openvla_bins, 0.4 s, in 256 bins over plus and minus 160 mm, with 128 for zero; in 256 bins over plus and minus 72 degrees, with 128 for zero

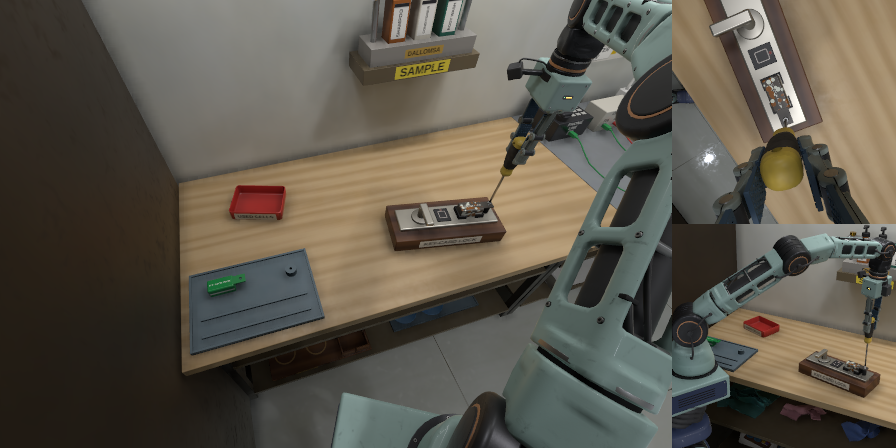R 410 -166 736, -3 64 77, -1 -77 64, 31. Base. Head 12 51. Camera 735, 0 -63 -78

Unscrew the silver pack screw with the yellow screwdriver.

127 127 129 128 85 75 0 128 128 128 128 128
